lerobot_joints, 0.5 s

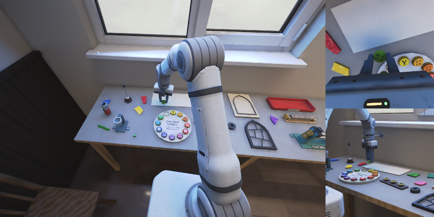R joints -24 38 94 0 48 31, 587 237 830, 0 0 -100, -12 -99 0, 31. Torso joints 414. Camera 1 161 1442, 64 9 -76, 14 -99 0
{"j1.pos": -24.3, "j2.pos": 38.5, "j3.pos": 93.8, "j4.pos": -0.1, "j5.pos": 47.8, "j6.pos": 31.0, "grip.pos": 28, "t1.pos": 414.3}

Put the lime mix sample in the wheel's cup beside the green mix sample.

{"j1.pos": -24.8, "j2.pos": 32.0, "j3.pos": 107.5, "j4.pos": -0.3, "j5.pos": 40.5, "j6.pos": 77.2, "grip.pos": 24, "t1.pos": 414.3}
